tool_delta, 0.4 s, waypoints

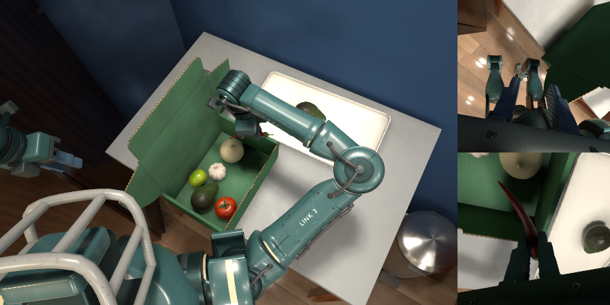R -5 781 420, 21 98 -1, 10 -1 100, 11. L -413 612 275, 27 95 13, 96 -28 4, 36. Base. Camera 946, -9 90 42, 99 10 0

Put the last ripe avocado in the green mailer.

R533468549497500484498 L500500500 B500500500
